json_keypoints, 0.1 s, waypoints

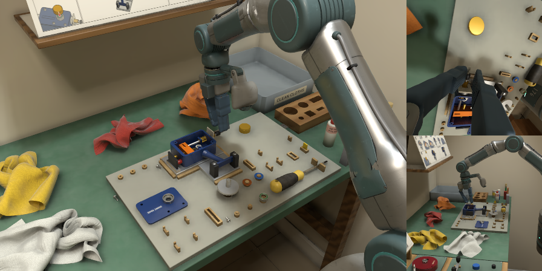R 617 -176 78, -22 2 -97, -97 11 22, 16. Base. Camera 13 436 695, 59 -53 -60, -66 -75 0
{"arm": {"points": [644.1, -179.1, 194.5, 634.8, -178.5, 73.5, 600.0, -174.4, 81.6]}, "base": [0.0, 0.0, 0.000]}

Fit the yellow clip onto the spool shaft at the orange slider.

{"arm": {"points": [641.7, -181.0, 195.9, 631.8, -180.7, 74.9, 596.9, -176.6, 83.1]}, "base": [-0.7, 0.0, 0.000]}
